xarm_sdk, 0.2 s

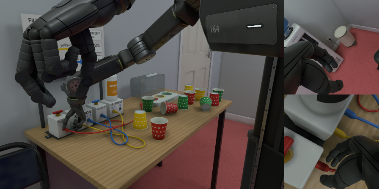R 505 -470 52, 60 16 -78, -70 -37 -61, 24, tips 13 21 105, 20 58 105, 5 58 105, -8 34 56, -18 33 50. L 452 119 354, 0 0 -100, -97 -26 0, 23, tips 13 -21 104, 20 -57 105, 6 -57 105, -8 -34 55, -18 -33 50. Base. Camera 430 363 418, -27 -92 -27, -96 28 1
right.set_servo_cartesian([505.4, -469.5, 52.4, -142.0, -6.7, -67.0])
right.set_gripper_position(257)
right.move_thumb(12.8, 20.9, 104.7)
right.move_index(19.6, 58.0, 105.2)
right.move_middle(5.0, 57.7, 105.0)
right.move_ring(-8.1, 34.2, 55.5)
right.move_little(-17.9, 32.5, 50.0)
left.set_servo_cartesian([452.1, 118.7, 354.4, 179.9, -0.1, -75.0])
left.set_gripper_position(247)
left.move_thumb(12.9, -21.3, 104.1)
left.move_index(19.7, -57.4, 105.4)
left.move_middle(5.5, -57.3, 105.0)
left.move_ring(-7.9, -33.6, 55.0)
left.move_little(-18.2, -33.2, 49.6)
base.move(0.0, 0.0, 0.0)

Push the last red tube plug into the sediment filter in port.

right.set_servo_cartesian([476.5, -458.9, 79.0, -144.2, -6.0, -60.7])
right.set_gripper_position(255)
right.move_thumb(13.0, 20.2, 104.1)
right.move_middle(5.0, 57.6, 105.1)
right.move_ring(-8.1, 34.2, 55.6)
right.move_little(-17.8, 32.5, 50.4)
left.set_servo_cartesian([451.5, 118.7, 354.7, 180.0, -0.1, -75.0])
left.set_gripper_position(250)
left.move_thumb(12.9, -21.5, 104.0)
left.move_index(19.9, -58.0, 105.0)
left.move_middle(5.5, -56.5, 105.0)
left.move_ring(-8.0, -34.1, 54.8)
left.move_little(-18.1, -33.2, 49.6)
